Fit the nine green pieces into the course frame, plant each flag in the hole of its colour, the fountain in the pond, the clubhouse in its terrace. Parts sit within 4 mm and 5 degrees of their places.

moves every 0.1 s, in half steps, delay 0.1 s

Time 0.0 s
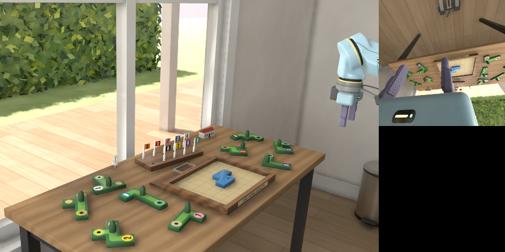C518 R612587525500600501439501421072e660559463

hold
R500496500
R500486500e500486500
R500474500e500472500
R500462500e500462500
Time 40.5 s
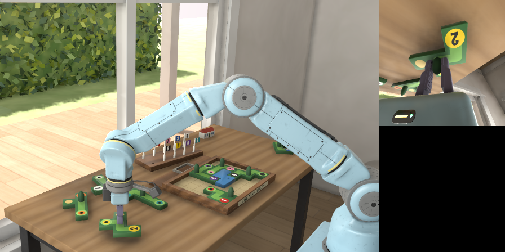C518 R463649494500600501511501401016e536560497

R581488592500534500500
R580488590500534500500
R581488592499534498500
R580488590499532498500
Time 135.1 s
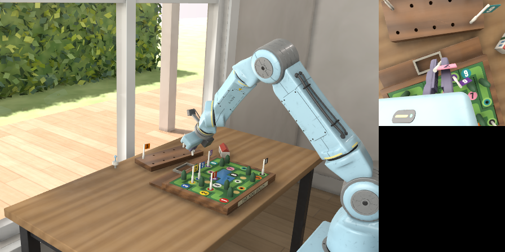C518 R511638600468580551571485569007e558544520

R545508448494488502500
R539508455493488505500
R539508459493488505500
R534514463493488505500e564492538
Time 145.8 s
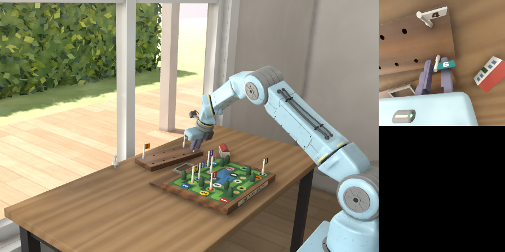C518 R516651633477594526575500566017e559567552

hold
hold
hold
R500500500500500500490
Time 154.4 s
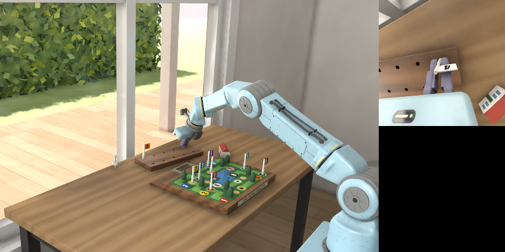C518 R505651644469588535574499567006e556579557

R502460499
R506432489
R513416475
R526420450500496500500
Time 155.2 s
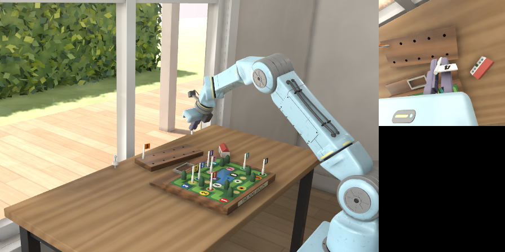C518 R513629629468588535572498570006e564554543

R558498397501494497500
R557502395501492497500
R561504393499492498500e561440445
R561504393499494498500e562446447
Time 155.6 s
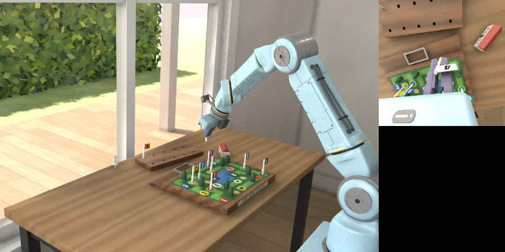C518 R526628606468588534568496573006e574537529

R559504394501494497500e559452444
R559508394501492497500
R559514399501492497500
R550526418
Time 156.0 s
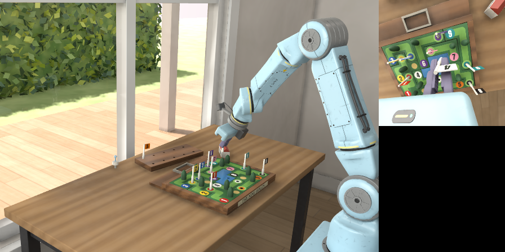C518 R539628583467588533564495577006e588527517

R535538439499496498500
R526546454
R522548465499498498500
R513552479
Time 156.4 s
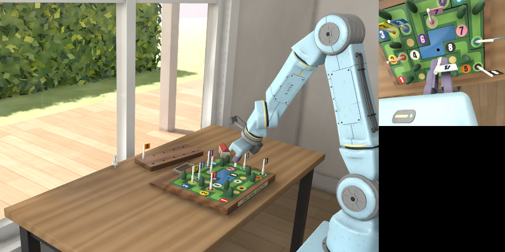C518 R546635569467589533561494579006e596524516

R505546491
R501524497501500502500
hold
hold
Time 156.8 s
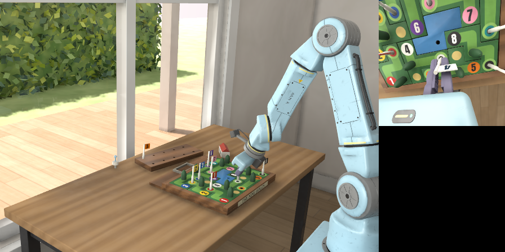C518 R549645565467588533561493579006e598528527

hold
R497502499499500498500
R497506499498500496500
R497508499
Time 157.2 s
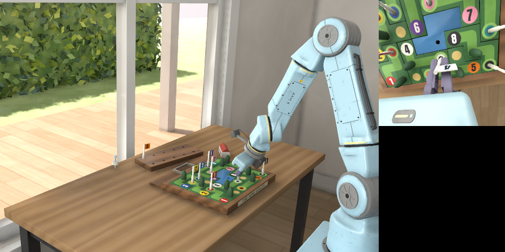C518 R549645565467589533561493579006e598528527

R500508500
R500508500
R500508500
R500506500
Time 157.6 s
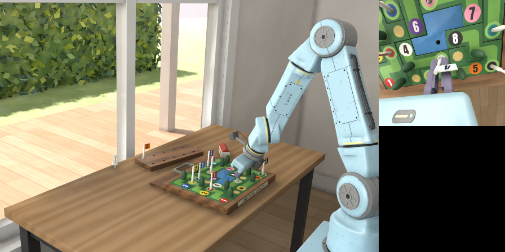C518 R548646565468589532561493579006e596529528

hold
hold
hold
R500504500
R500510500
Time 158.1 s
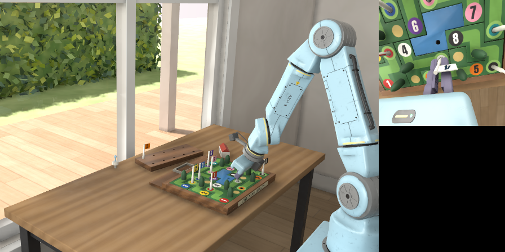C518 R548647565468589532561493579006e596529529

R500512500
R500510500500500500511
hold
R500502500
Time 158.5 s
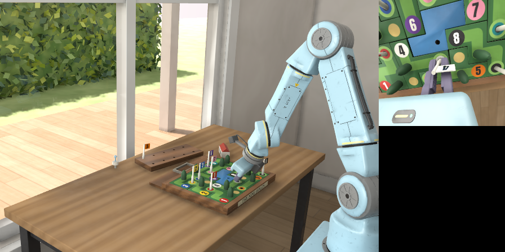C518 R548650565468589532560493579014e596530531

hold
hold
R501500502
R502500504
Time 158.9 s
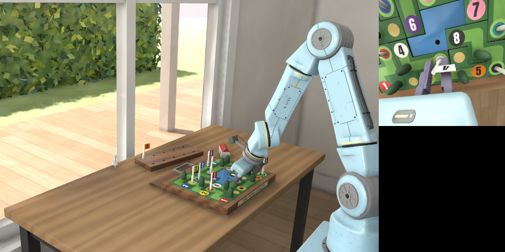C518 R548650565468589532560493579017e596531532

R503500503
R505498502
R516486491
R524470481
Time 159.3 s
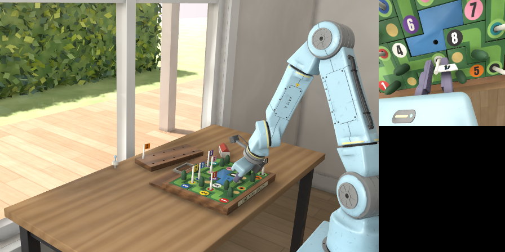C518 R549649566468589532560493579017e596531532

R523458477
R517452478
R513452479499502498500
R506456484
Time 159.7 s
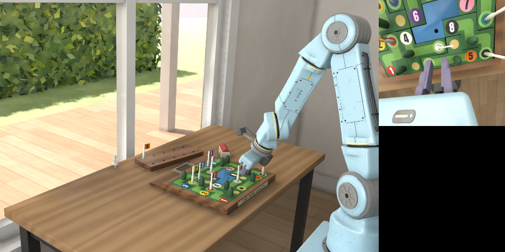C518 R554640561468589532561493579017e601525520

R488472498498502501500
R475488513
R467494519499502498500
R466492517499504498500
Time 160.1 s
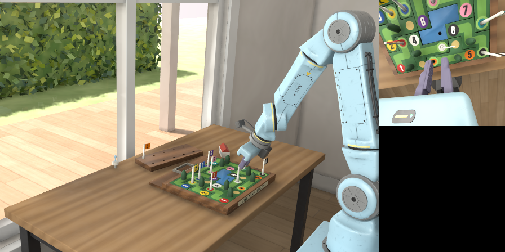C518 R551634561469590532562494578017e599522509

R466492517
R465492519498502501500
R440496532498504501500e449518509
R410500549497506499500e424530515
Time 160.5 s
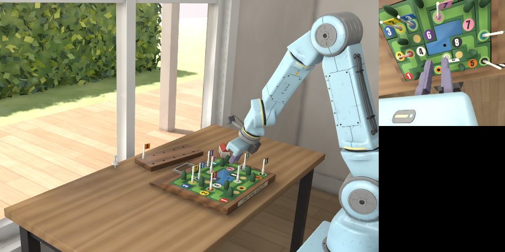C518 R543633565470590531564495577017e590523507

R396504558497506499500
R397504559497506499500
R397502559498508501500
R393504559498508501500
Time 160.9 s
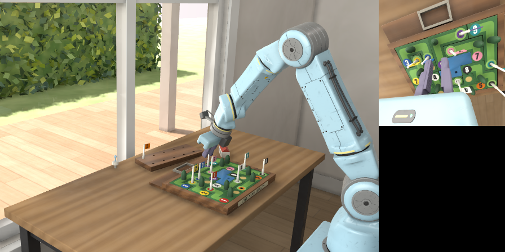C518 R521633578472591530567496574017e572532511

R394502558496506502500
R395504560496506502500
R397504559498506501500
R402504555498506501500
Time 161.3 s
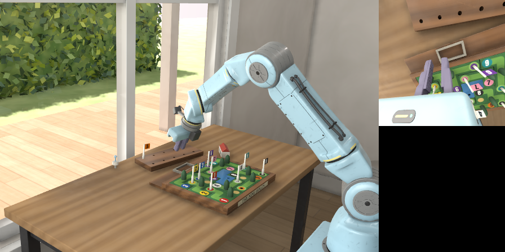C518 R498634591474592530571498570017e553546516

R406506555498506501500
R418512553498504501500
R426518547498504501500
R447530538
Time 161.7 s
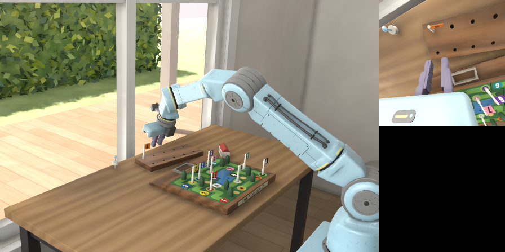C518 R478636602475592529574499567017e540565524

R468532527
R487518514
hold
hold
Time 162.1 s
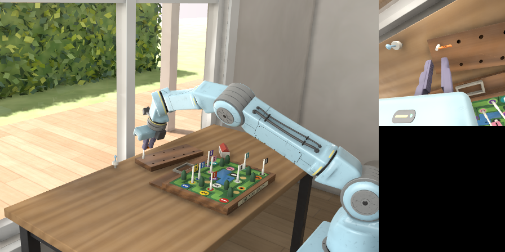C518 R472641607475592529575499566017e536577530

hold
R493522509
R486544519498498501500
R483554520
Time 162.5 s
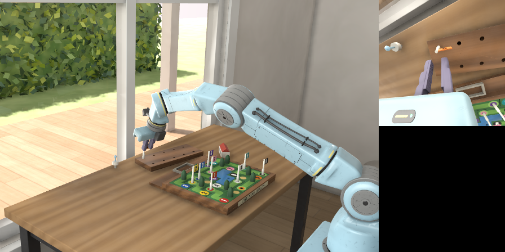C518 R471644608475592529574499567017e536579531

R486542517500500500500
R487524506
R491508499500500500491
hold
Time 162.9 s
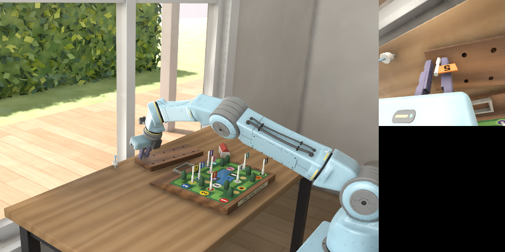C518 R468651611475593528574500567017e534589536

R499500498
hold
R500500500500500500497
hold
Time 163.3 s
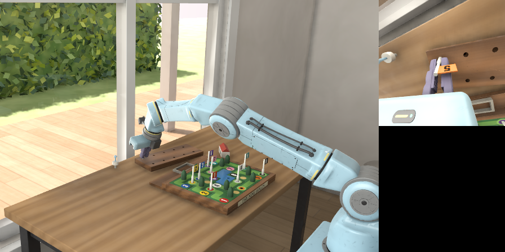C518 R468651610475593528574500567007e534589536

R500496500
R500480500
R502460499
R510436493
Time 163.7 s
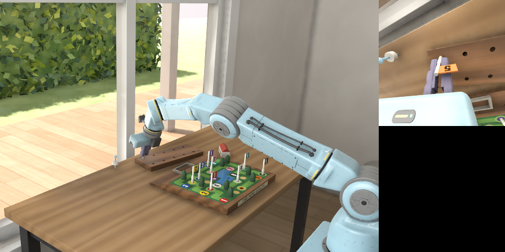C518 R468650610475593528574500567006e534588536

R520420485500498500500
R539424470e525408463
R557440460502496499500e533394451
R567458454e538398447
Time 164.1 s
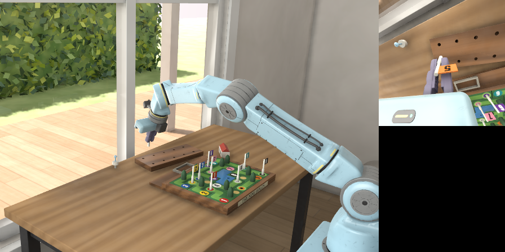C518 R473634607475593528574500568006e538574531

R574474449501496497500
R582486443501494497500
R589494438501494497500
R595500433501494497500
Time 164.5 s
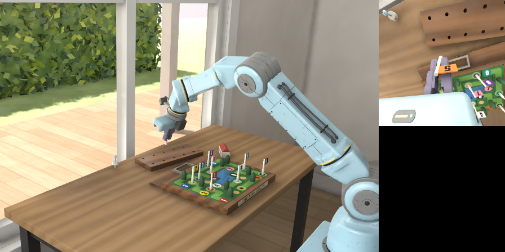C518 R491628594474592528570498571006e547553519

R597502432501494497500
R598502434499494498500
R600504433499494498500
R597502432501496497500
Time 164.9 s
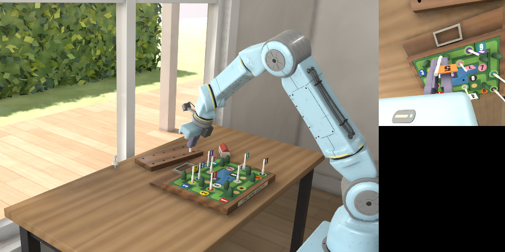C518 R512628579474592528567497574006e562537510

R597502432501496497500
R596504435502494499500
R597510437501494497500
R591516437501496497500
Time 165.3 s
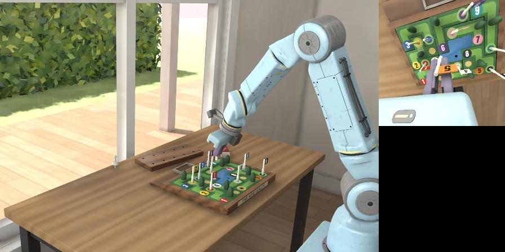C518 R530628566473592528564495577006e579526502

R565524455501496497500
R544534470
R533538479500498500500
R531538480
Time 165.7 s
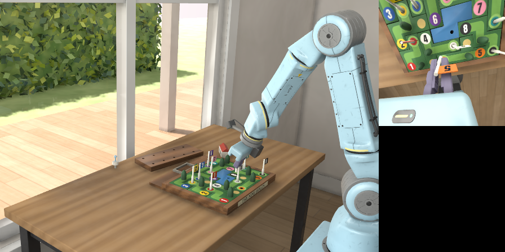C518 R546635555474592528561493579006e589522500

R522538486
R510538493499500498500
R506536498
R501522497
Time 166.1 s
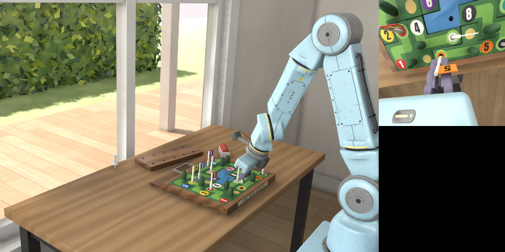C518 R550643552474592528561493579006e591523509

R500508500
hold
hold
R499502498
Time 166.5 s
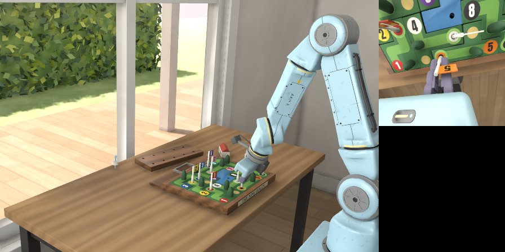C518 R551645552474592528561493579006e591525514

R499504498499498498500
R500506500
R498508501
R500510500
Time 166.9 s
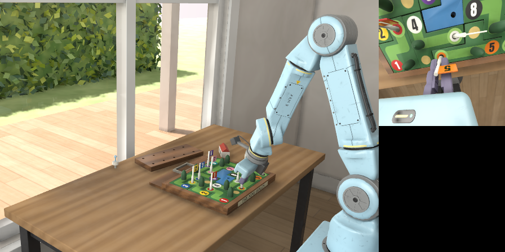C518 R550646552474593528560493580006e591525514

R500510500e494504507
hold
hold
hold
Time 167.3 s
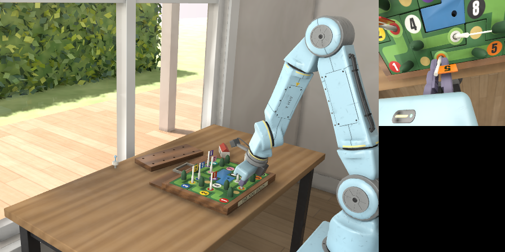C518 R550647552474593527560493580006e590526516

R500504500
R500510500
R500512500
R499510498500500500511
hold
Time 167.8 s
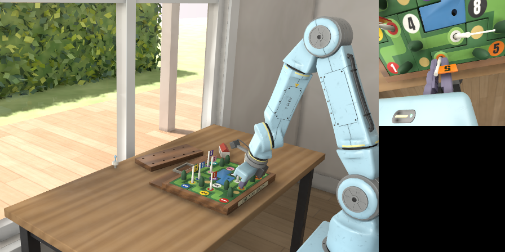C518 R550649552474593528560493580006e589527518

R500502500
hold
hold
R501500502
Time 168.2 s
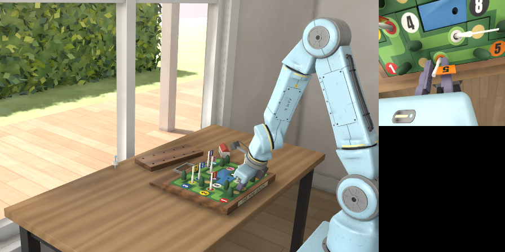C518 R550650552474593527560493580017e589527519

R503500503
R504500505
R503498503
R509484496
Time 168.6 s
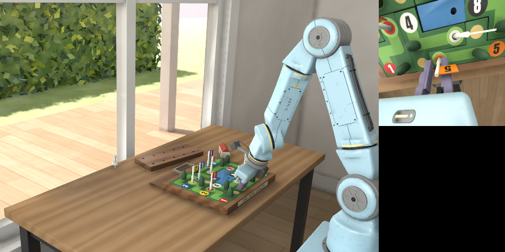C518 R551650553474593527560493580017e589527520

R514470487
R515462485
R515462489501500502500
R513464490
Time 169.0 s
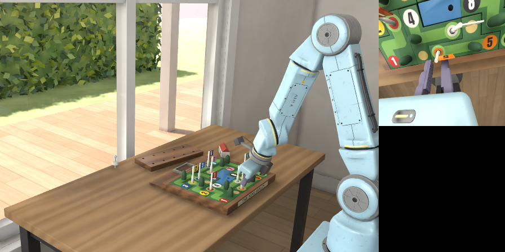C518 R553644551474593528560493580017e593524512

R514464492501500502500
R508468494502500504500
R501478508502500506500
R493486518503500507500
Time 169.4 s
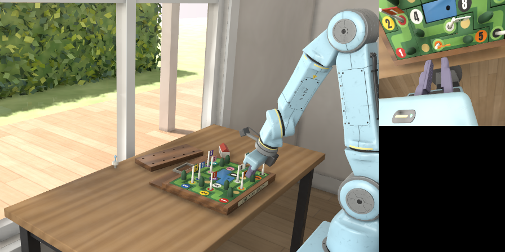C518 R556636549472592528560494580017e599520502

R488490523503500507500
R489490520503500507500
R486490519503498507500
R489488520503498507500
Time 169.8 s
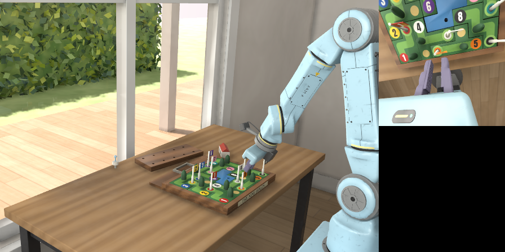C518 R554634553467589531560495580017e603520505

R489488520503500507500
R487488521506500508500
R478490535507498512500e520508541
R469494548507498517500
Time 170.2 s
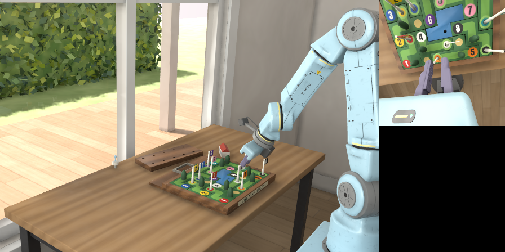C518 R552631557462586533560496580017e607521510

R461496556508498518500
R453508564507498517500
R441528566509498516500
R448540555507498510500
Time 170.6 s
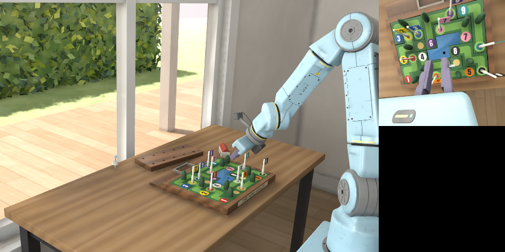C518 R543631569451579537559499581017e610525525

R464538533502498506500
R479526518
hold
hold
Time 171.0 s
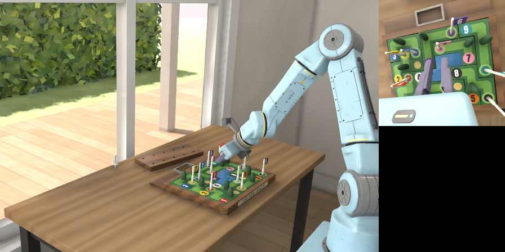C518 R535638578447575538558500581017e607534541

hold
R483522512499502498500
R468542522499504498500
R463550525
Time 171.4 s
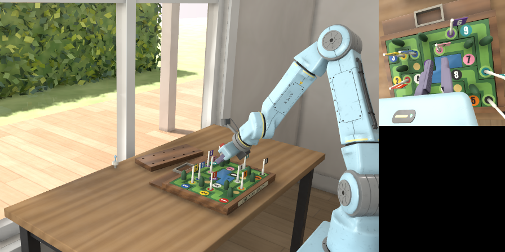C518 R534640579447575539559500581017e605535543

R471542519500500500496
R482526508505500496500
R493508499509500492500
R494498492510500493500
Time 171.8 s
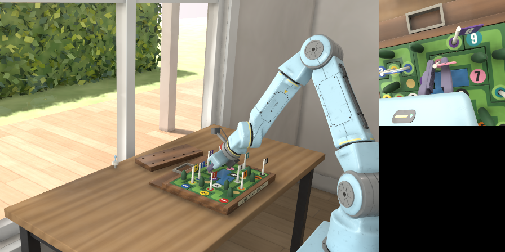C518 R527649583449576540560498580013e597542550

R496498495508500494500
R498500496505500496500
hold
R503500501
